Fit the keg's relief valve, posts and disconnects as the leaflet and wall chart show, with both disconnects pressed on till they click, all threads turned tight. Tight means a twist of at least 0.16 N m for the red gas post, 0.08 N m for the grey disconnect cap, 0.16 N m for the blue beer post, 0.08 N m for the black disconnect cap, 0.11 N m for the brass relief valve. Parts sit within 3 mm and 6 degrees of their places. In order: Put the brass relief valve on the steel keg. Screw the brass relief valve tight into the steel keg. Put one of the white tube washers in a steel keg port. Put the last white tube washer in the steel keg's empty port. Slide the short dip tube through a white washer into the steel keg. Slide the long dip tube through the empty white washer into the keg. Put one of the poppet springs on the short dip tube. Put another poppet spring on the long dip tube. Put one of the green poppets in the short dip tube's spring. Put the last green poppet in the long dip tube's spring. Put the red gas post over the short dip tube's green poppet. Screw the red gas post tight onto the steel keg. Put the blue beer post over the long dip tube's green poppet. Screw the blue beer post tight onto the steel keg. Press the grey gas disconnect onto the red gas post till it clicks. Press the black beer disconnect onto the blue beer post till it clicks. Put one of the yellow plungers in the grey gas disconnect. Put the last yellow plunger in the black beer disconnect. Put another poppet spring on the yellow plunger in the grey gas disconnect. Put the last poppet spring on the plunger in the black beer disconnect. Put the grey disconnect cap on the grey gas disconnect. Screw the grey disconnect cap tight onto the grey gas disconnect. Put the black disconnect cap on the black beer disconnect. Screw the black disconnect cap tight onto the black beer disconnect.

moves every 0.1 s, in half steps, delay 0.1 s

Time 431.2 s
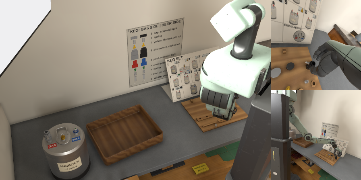C540 R651824617500600500542500591036t520529648i531584650m509584650r487549580e602755513

R499518499
R500508500
hold
hold
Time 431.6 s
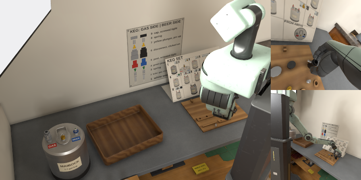C540 R651827617500600500542500591036t520529648i531584650m509584650r487549580e602755513

Ri500497500m499498500
Rt500504500i500494500m499495500
Ri500494500m500495500
Ri500494500m500495500
Rt499503501i500494500m500495500
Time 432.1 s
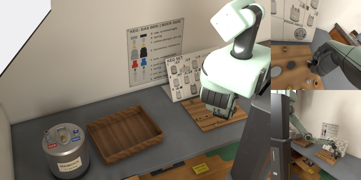C540 R651827617500600500542500591027t520532648i531577650m508578650r487549580e602755513

Rt499503501i500494500m500495500
Rt500501500m500495500
Rt500500499i500499499m500495500
Rt501507499i500496499m500498499
